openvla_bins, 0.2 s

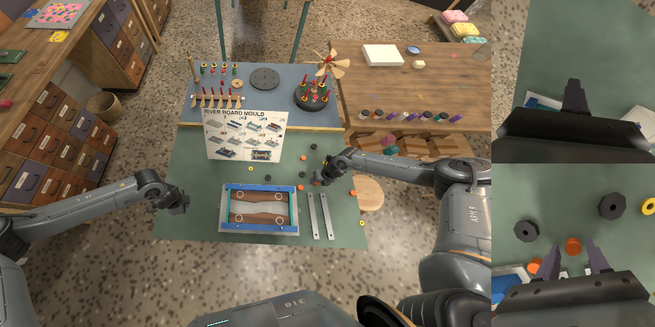R 387 99 888, 0 39 92, 100 4 -2, 48. L -272 189 739, 0 39 92, -21 -90 38, 0. Base. Head -12 67. Camera 1706, 0 -39 -92

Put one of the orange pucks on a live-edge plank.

128 131 136 128 128 128 131 128 128 128 128 128 128 0 128 128 128 128 128
